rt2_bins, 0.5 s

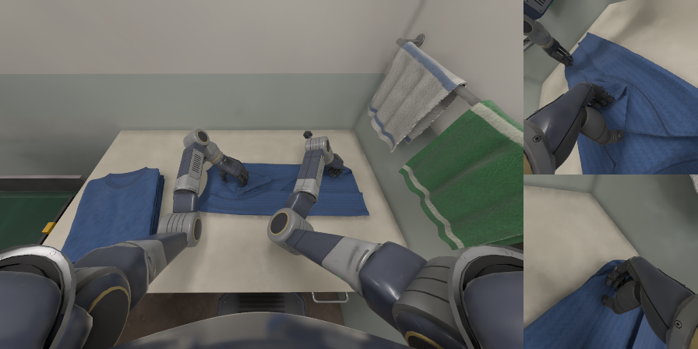R 577 -288 822, 0 0 -100, 35 -94 0, 20, tips 15 28 124, 21 61 125, 4 64 124, -13 59 122, -27 61 110. L 517 121 820, 0 0 -100, 22 98 0, 61, tips 15 -9 124, 21 -85 126, 4 -85 125, -13 -85 121, -27 -87 109. Base. Head 0 54. Camera 106 1 1455, 58 0 -81, 0 -100 0

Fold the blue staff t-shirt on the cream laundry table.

0 128 95 128 128 128 128 202 128 128 128 128 128 128 128 128 128 128 128 128 128 128 128 128 128 128 128 128 128 137 128 116 127 128 133 127 128 131 127 128 131 128 128 131 128 128 128 128 128 128
